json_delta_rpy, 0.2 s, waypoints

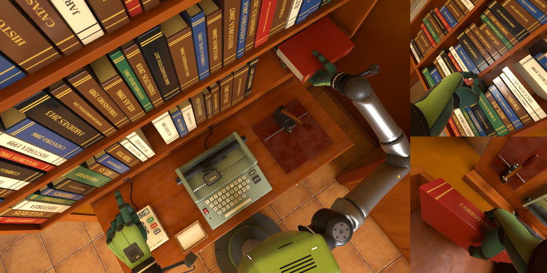R 560 -539 1341, 100 -2 4, 3 -8 -100, 54, tips 15 13 124, 21 82 126, 4 81 125, -12 82 122, -27 89 109. L 429 269 1526, 81 -2 -58, -58 2 -81, 0, tips 33 -78 95, 29 -110 122, 5 -40 64, -10 -38 59, -22 -37 55. Camera 264 84 2252, 28 -13 -95, -56 -83 -6

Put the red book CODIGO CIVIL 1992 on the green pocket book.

{"right": {"position": {"x": -4.9, "y": 0.3, "z": 1.0}, "rotation": {"roll": 0.0, "pitch": 0.0, "yaw": -0.1}, "grip": 0.41, "thumb": {"thumb_x": 1.0, "thumb_y": 13.0, "thumb_z": -1.0}, "index": {"index_x": 0.0, "index_y": -6.0, "index_z": 0.0}, "middle": {"middle_x": 0.0, "middle_y": -3.0, "middle_z": 0.0}, "ring": {"ring_x": -0.1, "ring_y": 0.4, "ring_z": 0.0}, "little": {"little_x": -0.3, "little_y": -5.7, "little_z": 0.4}}, "left": {"position": {"x": 0.3, "y": -0.1, "z": -0.1}, "thumb": {"thumb_x": 0.0, "thumb_y": 0.1, "thumb_z": 0.0}, "index": {"index_x": -0.1, "index_y": 0.4, "index_z": 0.0}, "middle": {"middle_x": 0.0, "middle_y": 0.4, "middle_z": 0.6}, "ring": {"ring_x": 0.2, "ring_y": -0.5, "ring_z": -0.4}, "little": {"little_x": 0.9, "little_y": 0.3, "little_z": 0.0}}}
